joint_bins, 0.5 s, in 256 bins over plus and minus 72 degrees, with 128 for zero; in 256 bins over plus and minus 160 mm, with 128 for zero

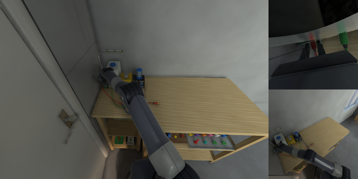R joints -34 72 28 7 45 35, 710 456 61, 44 39 -81, 2 -90 -43, 27. Torso joints 468. Base. Camera 24 159 658, 72 3 -69, 4 -100 0

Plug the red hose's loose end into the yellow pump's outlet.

127 116 144 122 126 136 70 128 128 128 128
